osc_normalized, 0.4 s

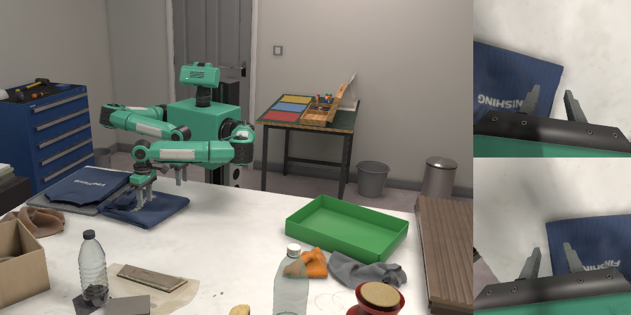R 411 164 914, -1 -1 -100, 99 16 -1, 42. L 649 180 916, 0 0 -100, 99 16 0, 45. Base. Camera 1735 1343 1687, -78 -52 -35, -56 83 2

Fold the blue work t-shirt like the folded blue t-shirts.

[-0.008, 0.027, -0.225, -0.011, -0.005, -0.081, 0.23, 0.038, 0.071, -0.227, -0.004, 0.004, -0.081, 0.18, 0.000, 0.000, 0.000]
